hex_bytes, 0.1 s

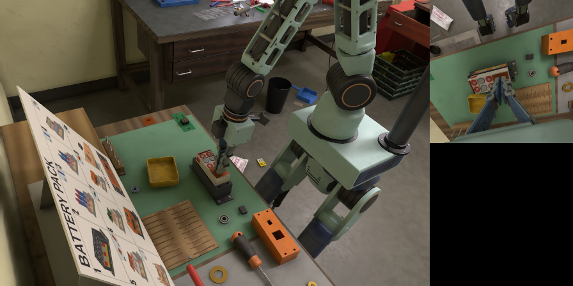R 90 693 675, -8 100 1, 51 5 -86, 1. Base. Camera 795, 7 67 74, 99 -11 0

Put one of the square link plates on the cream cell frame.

80880B7FF800800800FFF800800800
